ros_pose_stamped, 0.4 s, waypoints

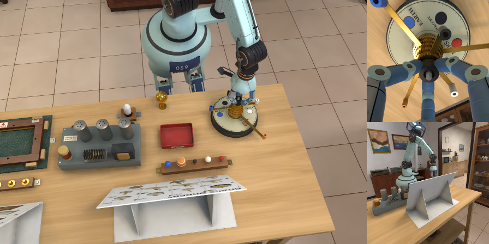R 390 119 136, -1 -1 -100, -26 97 0, 18, tips 0 -16 146, 16 9 146, -14 9 146. Base. Camera 1021 -271 1128, -51 14 -85, 26 96 0
pose: {position: {x: 0.3903, y: 0.1193, z: 0.1357}, orientation: {x: 0.129, y: -0.992, z: 0.003, w: 0.007}}
gripper: {position: 0.0184}
thumb: {thumb_x: 0.0000, thumb_y: -0.0163, thumb_z: 0.1458}
index: {index_x: 0.0164, index_y: 0.0090, index_z: 0.1458}
middle: {middle_x: -0.0141, middle_y: 0.0086, middle_z: 0.1456}
base: {forward: 0.0000, left: 0.0000, turn_left: 0.000}

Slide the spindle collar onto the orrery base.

pose: {position: {x: 0.3902, y: 0.1192, z: 0.1322}, orientation: {x: 0.129, y: -0.992, z: 0.003, w: 0.006}}
gripper: {position: 0.0202}
thumb: {thumb_x: 0.0000, thumb_y: -0.0184, thumb_z: 0.1458}
index: {index_x: 0.0186, index_y: 0.0102, index_z: 0.1458}
middle: {middle_x: -0.0162, middle_y: 0.0097, middle_z: 0.1456}
